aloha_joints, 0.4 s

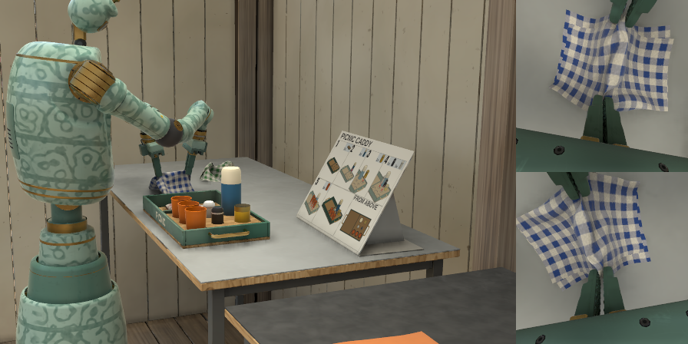R joints 59 -16 -55 58 93 -129 -76, 439 113 79, -20 9 -98, 0 100 9, 6. L joints 64 31 -88 131 93 -128 143, 330 110 79, 20 9 -98, 3 -100 -9, 2. Torso joints 340. Base. Camera -256 -2318 556, 36 91 -19, 93 -37 0
[1.115, 0.550, -1.544, 2.280, 1.631, -2.242, 2.489, 0.02, 1.030, -0.276, -0.958, 1.007, 1.626, -2.248, -1.328, 0.06, 0.340, 0.000, 0.000, 0.000]

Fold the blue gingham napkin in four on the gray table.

[1.285, 0.523, -1.599, 2.314, 1.848, -2.317, 2.640, 0.01, 1.064, -0.268, -0.928, 1.068, 1.722, -2.300, -1.254, 0.07, 0.340, 0.000, 0.000, 0.000]
